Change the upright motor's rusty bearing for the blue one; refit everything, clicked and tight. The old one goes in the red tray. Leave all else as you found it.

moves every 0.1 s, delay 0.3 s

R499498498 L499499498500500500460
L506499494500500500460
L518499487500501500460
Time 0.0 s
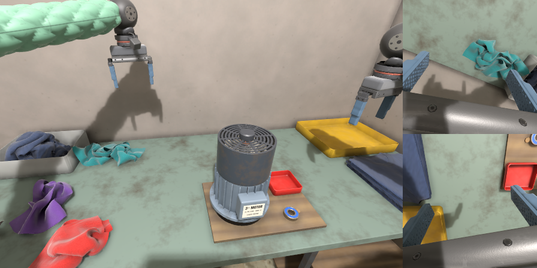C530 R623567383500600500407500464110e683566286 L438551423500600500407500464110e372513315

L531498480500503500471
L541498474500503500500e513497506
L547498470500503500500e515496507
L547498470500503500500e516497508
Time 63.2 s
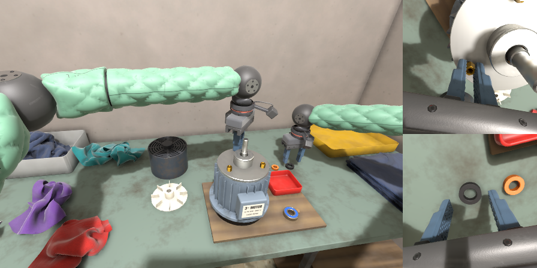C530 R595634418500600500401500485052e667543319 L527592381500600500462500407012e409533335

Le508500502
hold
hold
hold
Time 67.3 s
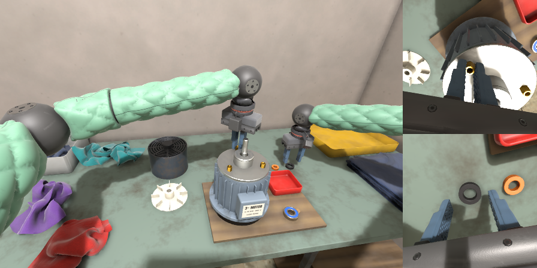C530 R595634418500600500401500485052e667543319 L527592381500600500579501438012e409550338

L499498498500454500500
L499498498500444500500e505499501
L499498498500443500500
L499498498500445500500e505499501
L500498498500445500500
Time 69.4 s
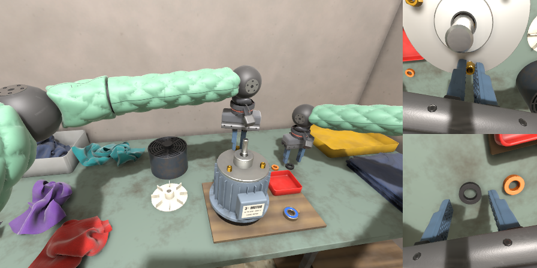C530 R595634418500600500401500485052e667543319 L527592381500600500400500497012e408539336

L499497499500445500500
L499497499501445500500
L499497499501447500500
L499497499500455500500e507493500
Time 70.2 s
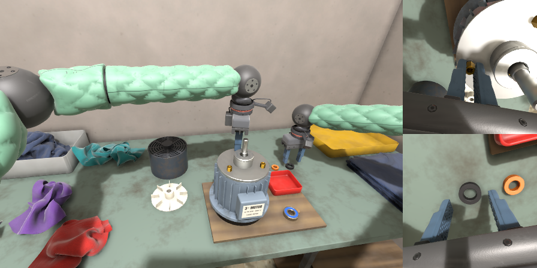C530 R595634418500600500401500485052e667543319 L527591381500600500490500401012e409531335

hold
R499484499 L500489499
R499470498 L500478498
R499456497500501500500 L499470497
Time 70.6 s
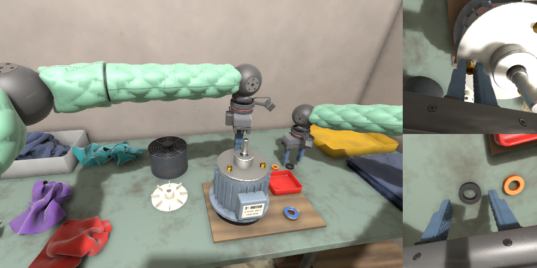C530 R595634418500600500401500485052e667543319 L527591381499600500491500400012e409530335

R499448496 L496468496500503499500
R496444494499502500500 L487474491500511500500
R492444491499504500500e498490501 L476482484500519500500
R487447486500507500500e498491501 L465492477500528500500e469505493
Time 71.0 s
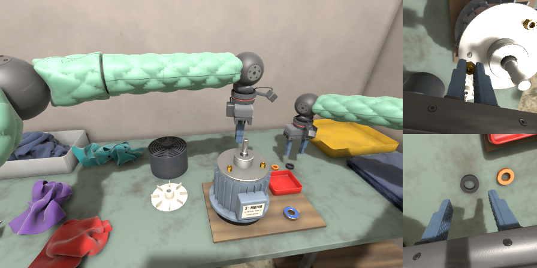C530 R595618418500600500401500486052e669543316 L527580381500600500490500401012e408525334

R483450481500509499500e498490501 L458498472500535500500e460510490
R477454475500512499500 L455501470500538500500e458516489
R473460470500515500471 L455504470499538500500e460518488
R470468466500517500500 L457508471499536500500
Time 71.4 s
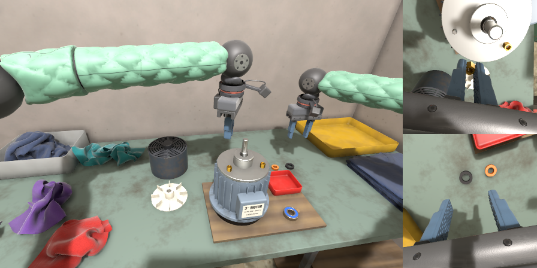C530 R590596413500600500400500496052e670542314 L513576373500600501453501412012e394526329

R468474464499518500500 L459514472499535501500
R466479462499520501500 L464525475500531501500
R464484461499521501500 L469535479500526500500
R463488459500521500500 L476543483499520500500
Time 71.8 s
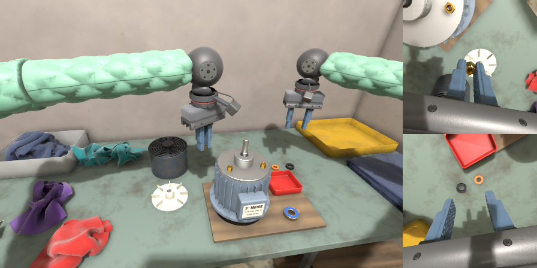C530 R578581399501600501402501520023e670538314 L495580361500600500414500449012e375533322

R463492459500521500500e492480507 L483546488499515500500e486530494
R463494459500521501500e490480508 L489549492500510500500
R462496458499521501500e488476510 L492551493501507500500
R463498459499521501500 L495551496
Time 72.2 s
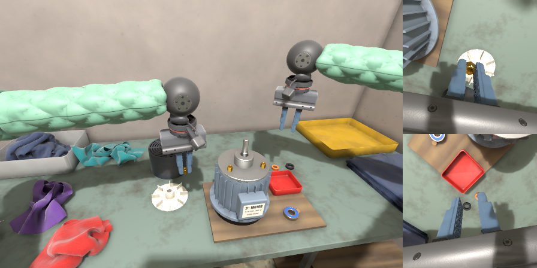C530 R563576383501600501413500549023e669531314 L485598354500600500402500479012e364545318

R464500461500520500500 L496552497500502500500
R473505471500515500500 L498551498
R483508482500509501500 L499549498
R492507491499504501500 L501540499e505524502
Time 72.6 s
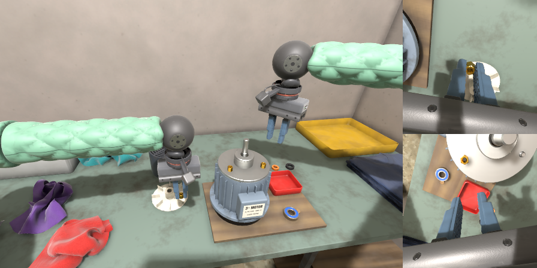C530 R548576366501600500432500573023e664520317 L483620353500600500401500485012e362558317

R498502496 L501527499e505515502
L500517499
L499510498500500500511
L498504499
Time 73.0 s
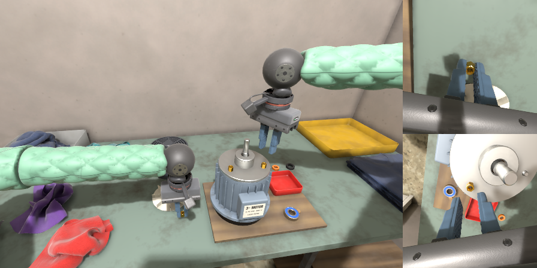C530 R544579362500600500438500578023e662517319 L483638353500600500401500486012e363568317

hold
hold
L500496499
L500489499
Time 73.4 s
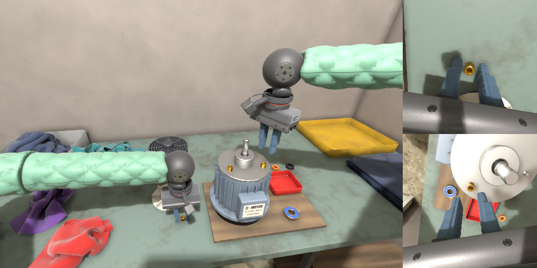C530 R543579362500600500438500578023e662517319 L483641353500600500401500486023e363570317

L500482499
L499480499
L500482498
L500488498
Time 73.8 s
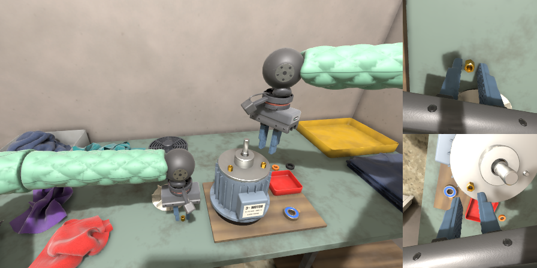C530 R544579362500600499438500578023e662517319 L483637353500600500401500486023e363568317

hold
hold
hold
R499503499501514500500
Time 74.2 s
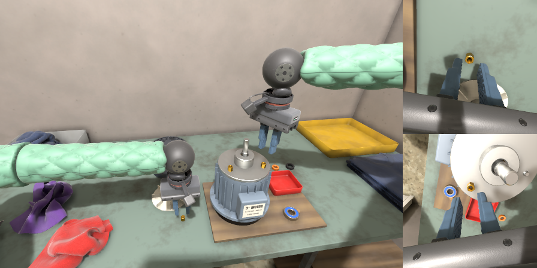C530 R543579362500600500438500578023e662517319 L483633353500600500401500486023e362565317

R499507499501528500500e497499504
R499511498500541500500e498499504
R499513499500547500500e496497505
R500510499500536500500e497496503
R500504498500518500500
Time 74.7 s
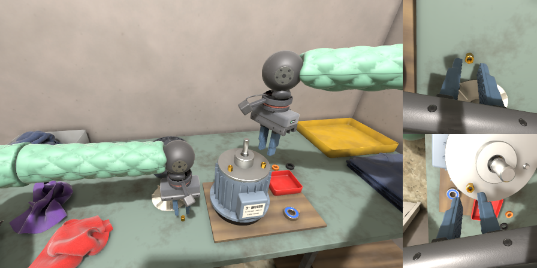C530 R543581362500600500461500592023e661517319 L483633352500600500401500486023e362565317

R499501498500510500500
R499501498500509500500
R497502498500508500500e489473499
R498502498500508500500e479442490
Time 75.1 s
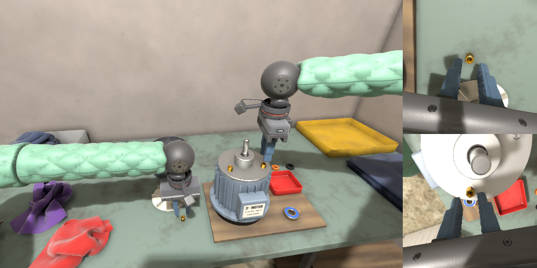C530 R543586362500600500504500600023e661515319 L483633352500600500401500486023e362565317

R498500498500508500500e468421483
R499500498501509500500e460420481
R500500499501509500500e457429483
R502500499500509500500e457442488
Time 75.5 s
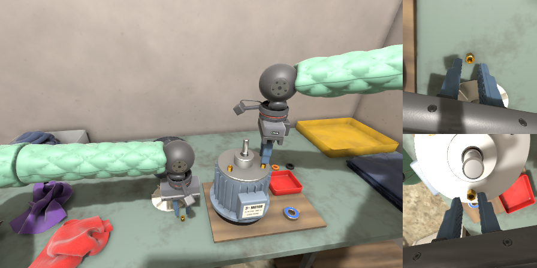C530 R543587361500600499517501599023e653495314 L482633352500600500401500486023e362565317

R502504500500509500500e455450493
R501511500500509500500e446452498
R499512499500507500500e453465504
R499508498e473484508
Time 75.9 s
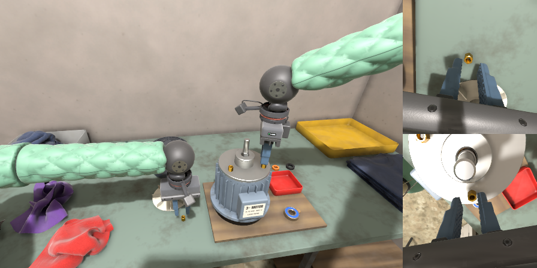C530 R543588362500600500528500596023e641473308 L483633353500600500401500486023e363566318

R500503498501500500477
R501501498
R500499498500500500500
hold
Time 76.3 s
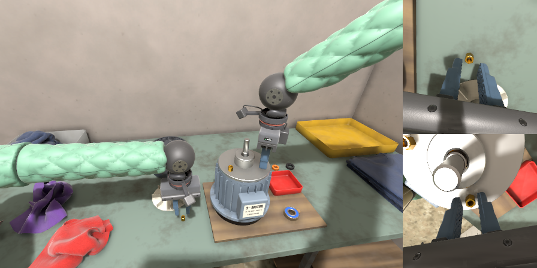C530 R544593362500600500538500593023e624457305 L483633353500600500401500486023e363565318

hold
hold
hold
hold
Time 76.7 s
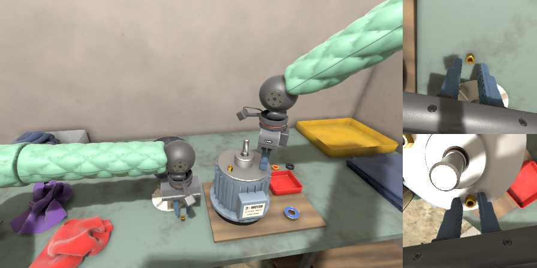C530 R544593362500600500537500593023e623457305 L483633353500600500401500486023e363565317

hold
hold
hold
hold
R499498497500477500500
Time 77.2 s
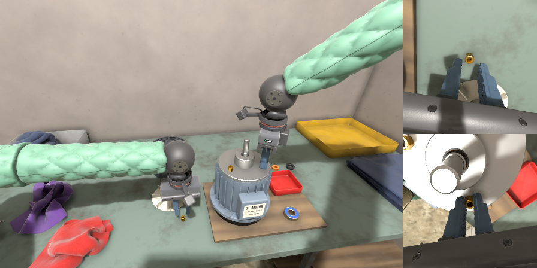C530 R544593362500600500537500593012e624457305 L483633352500600500401500486023e363565317

R499498497500455500500
R500498498500446500500
R499498498500443501500
R499498498499444501500
R499498498499443500500e523536517 L499499499
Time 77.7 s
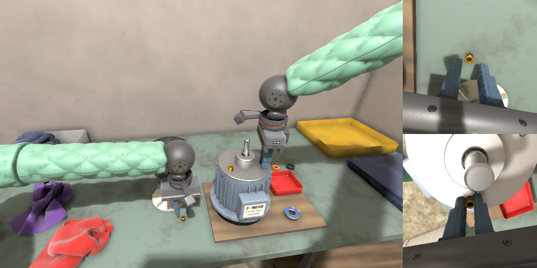C530 R544593362501600500486500599012e634467308 L483633352500600500401500486023e363565317

R499498498500443500500
R499498498500445500500
R499498498500445500500
R499498499500443500500
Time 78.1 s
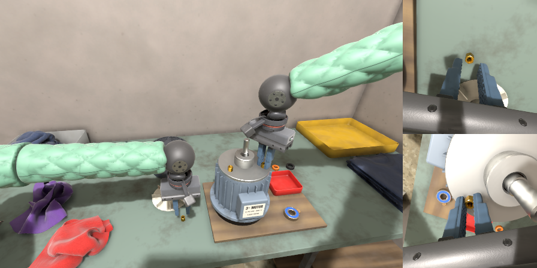C530 R544593362500600500417500556012e645482312 L483633352500600500401500486023e363565317

R499498499500444500500
R499498499500444500500
R498498499499445500500
R498498498499444500500
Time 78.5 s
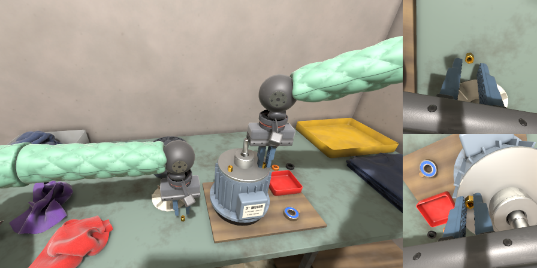C530 R544593362500600500403500477012e652494315 L483633352500600500401500486023e362565317

R498498498500444500500
R498498498500443500500
R498498498500445500500
R498498498500444501500
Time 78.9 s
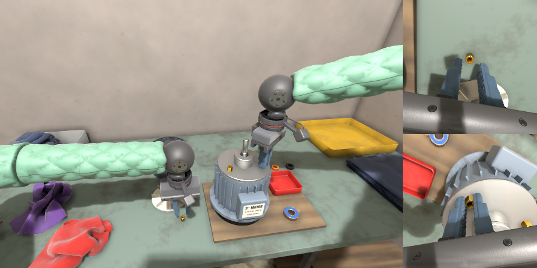C530 R543593362501600500450500413012e656502317 L483633352500600500401500486023e362565317

R498498498500443500500e503517508
R498498498500443500500
R498498498499443500500
R498498497499444500500
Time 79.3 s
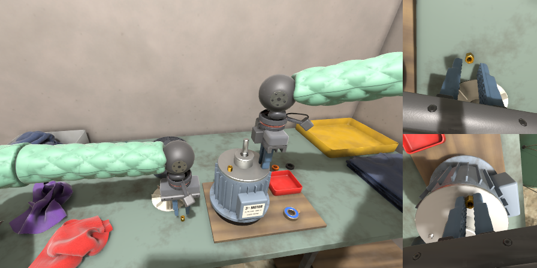C530 R544593362501600500529500404012e658509319 L482633352500600500401500486023e362565317

R498498497499445500500
R498498497499445500500e502511506
R498498497499448500500
R498498497499454500510
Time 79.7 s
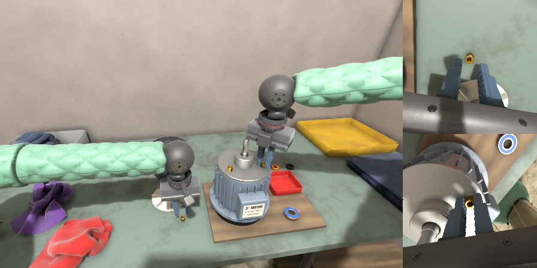C530 R543593362501600500590500456012e659513320 L482633352500600500401500486023e362565317

R498498497500472500509
R499498497500490500500
hold
hold
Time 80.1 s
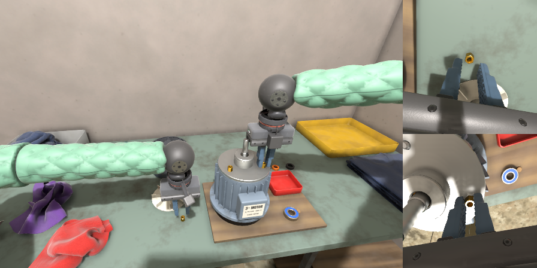C530 R543593362500600501599499517022e660517321 L483633352500600500401500486023e362565317

hold
hold
hold
R499498498500523500500
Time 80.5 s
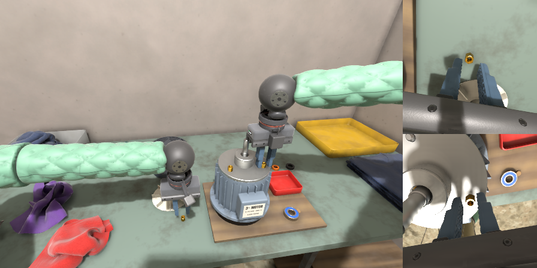C530 R543593362500600500598500519021e661517321 L483633353500600500401500486023e362565317

R499499498500546500500e496494503
R499498499500555501500
R499498499500556501500
R500498499500557500500
R500498498500557499500
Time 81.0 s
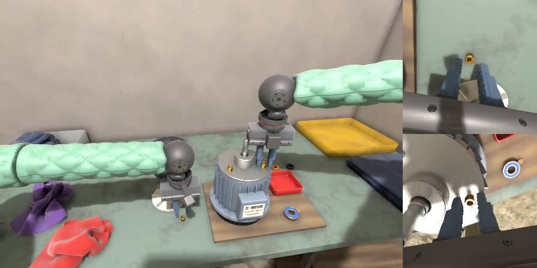C530 R543593362500600500599500486021e660516320 L483633353500600500401500486023e362565317

R499498498500555500500e493486501
R499498498500555500500
R500499499500556500500e493486501
R500498499500556500500
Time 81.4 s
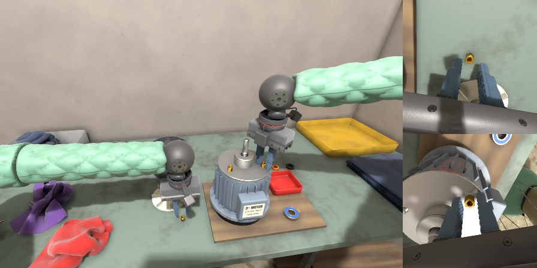C530 R543593362500600500548500413021e659510319 L483633353500600500401500486023e362565317

R500498498500556500500e491485501
R499498498500557500500
R499499498500556500500
R499498499500556500500
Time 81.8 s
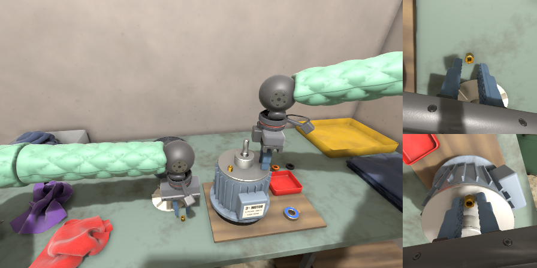C530 R543593362500600500469500405021e657504317 L483633353500600500401500486023e362565317

R500498499500556500500e488480500
R500498499500555500500
R500498498500555500500
R499498498500556500500
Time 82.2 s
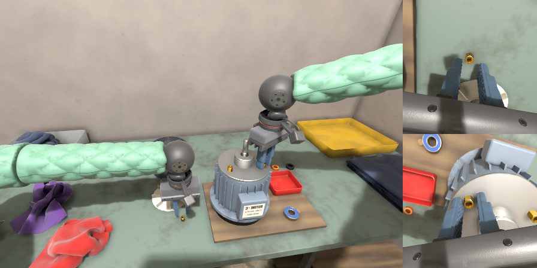C530 R543593362500600500409500459021e653495315 L483633353500600500401500486023e362566317

R499498498500555500500
R499498499500552500500
R499498499500536500500
R500498499501519500500
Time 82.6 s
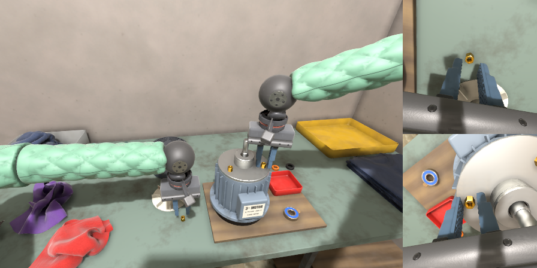C530 R543593362500600500408500539021e647484313 L483633353500600500401500486023e362566317

hold
R500499498500502500500
hold
R499498499500500500479
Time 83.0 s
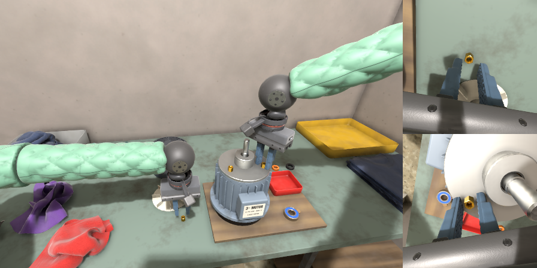C530 R544593362500600500435500576021e643478311 L483633353500600500401500486023e363566317

hold
hold
hold
hold
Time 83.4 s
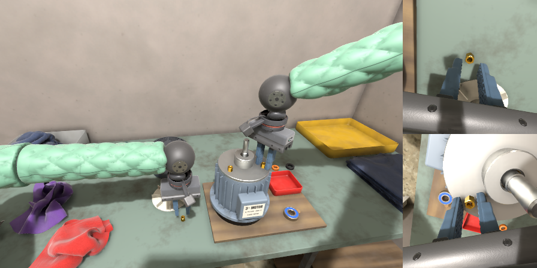C530 R543593362500600500435500576021e643478311 L483633353500600500401500486023e363566317

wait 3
R499499498500477500500
R499498498500454500500
R499498498500444500500
R499498499500443500500
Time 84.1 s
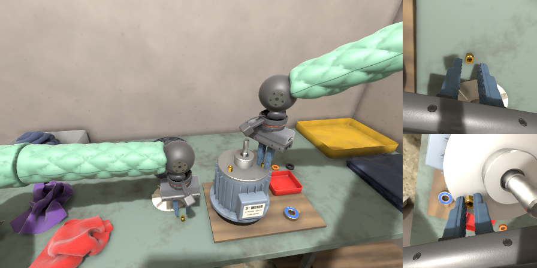C530 R543593362500600500433500574012e644480312 L483633353500600500401500486023e363566317

R499498499500444500500
R499499499500443500500
R498499499500444500500
R498499499500444500500
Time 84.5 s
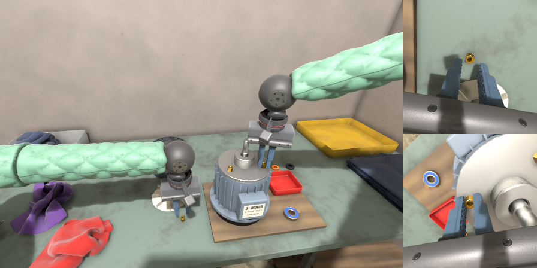C530 R543593362500600500401500514012e650489314 L483633352500600500401500486023e362566317

R498498499500444500500
R498498498500443500500
R498498498500443500500e507522508
R498498498500443500500
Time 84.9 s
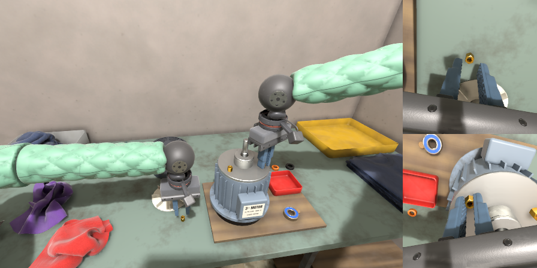C530 R543593362501600500430500429012e655501317 L483633353500600500401500486023e362566317

R498498498499443501500
R498498498499443500500
R498498498500443500500
R498498498500443500500
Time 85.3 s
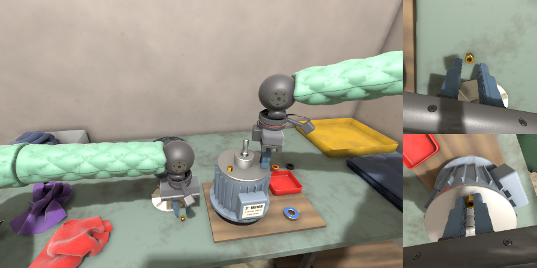C530 R543593362501600500505500400012e658509318 L482633352500600500401500486023e362565317

R498498497500443500500e502514507
R498499497500443500500
R498499497499443500500
R498499497499443500500
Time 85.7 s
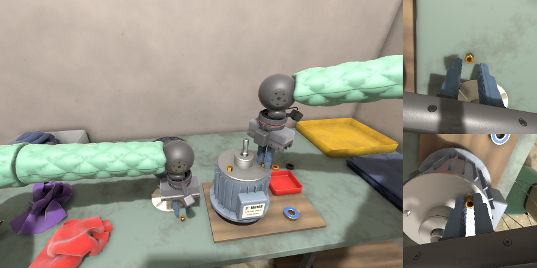C530 R543593362501600500576500435012e659513320 L482633352500600500401500486023e362565317

R498499497499444500500
R499499497499444500500e501511505
R499498497499443500500
R499498497499447500500
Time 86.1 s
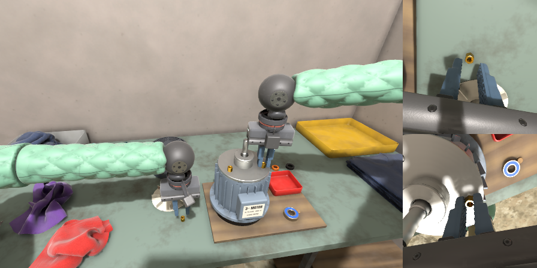C530 R543593362501600501599499512012e660517321 L482633352500600500401500486023e362566317

R499499497499461500500
R499499497500479500510
R499499497500491500509
hold
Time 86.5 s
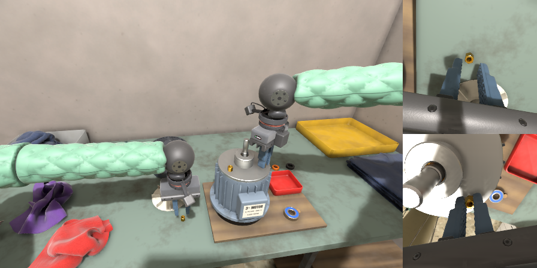C530 R543593362500600500562500578012e661520321 L483633352500600500401500486023e362565317

hold
R500498499
hold
hold
